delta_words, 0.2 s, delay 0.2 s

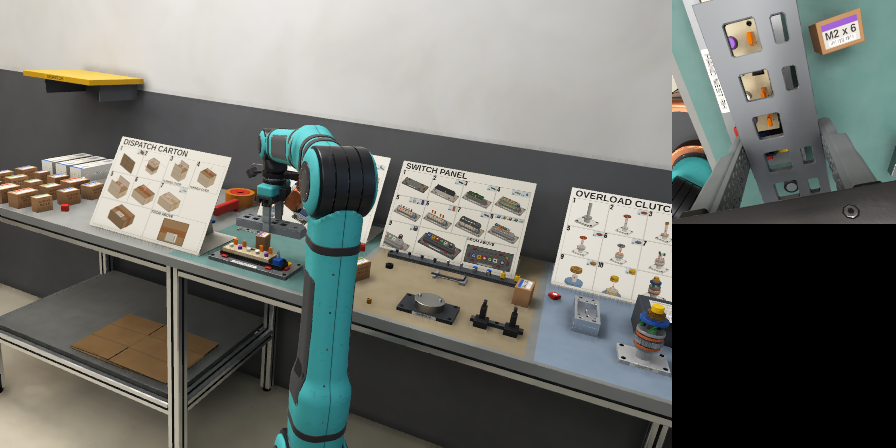R -134 484 1396, 1 100 1, 38 -1 93, 56. Base. Camera 601, 3 32 95, 100 -9 0

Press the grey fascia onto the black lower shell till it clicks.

R left 41 down 48 near 17 cw 2 tipleft 1 close 10
